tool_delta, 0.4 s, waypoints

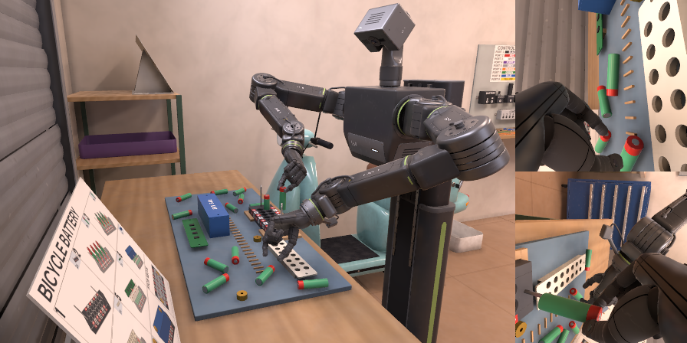R 70 315 997, -60 65 -47, 61 -1 -79, 5, tips 12 27 105, 13 52 105, 5 38 53, -9 36 47, -18 35 43. L 33 405 782, -38 76 -52, 88 14 -45, 13, tips 13 -22 104, 13 -58 106, 5 -36 62, -9 -34 55, -18 -33 50. Base. Camera 461, 0 26 97, 100 1 0

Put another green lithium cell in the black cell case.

R531499527500501501495t502519493i503482493m500500500r500499501l501499501 L500500500500500500499t500500500i500500500m500501500r500500500l500500500 B500500500
